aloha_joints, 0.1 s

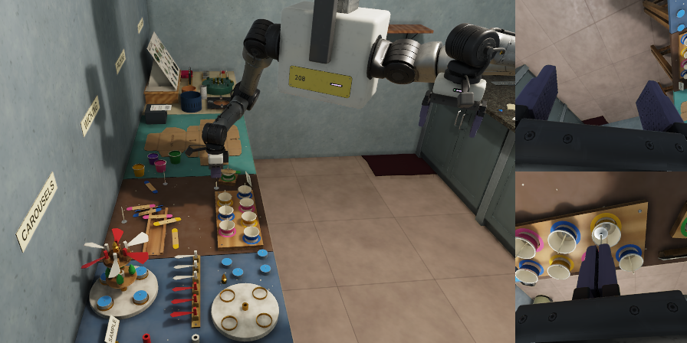R joints -36 25 4 127 22 -90 67, 186 -340 161, 0 0 -100, -82 -57 0, 1. L joints 147 78 -127 122 109 -100 42, 369 402 627, 0 0 -100, 0 -100 0, 94. Torso joints 597. Base. Camera 1298 408 1000, -76 -39 -53, -47 88 3
[2.562, 1.354, -2.220, 2.130, 1.905, -1.748, 0.740, 1.00, -0.632, 0.432, 0.076, 2.225, 0.390, -1.570, 1.161, 0.01, 0.597, 0.000, 0.000, 0.000]

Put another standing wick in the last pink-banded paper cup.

[2.562, 1.354, -2.220, 2.130, 1.904, -1.748, 0.740, 1.00, -0.645, 0.351, -0.042, 2.277, 0.254, -1.592, 1.216, 0.00, 0.597, 0.000, 0.000, 0.000]
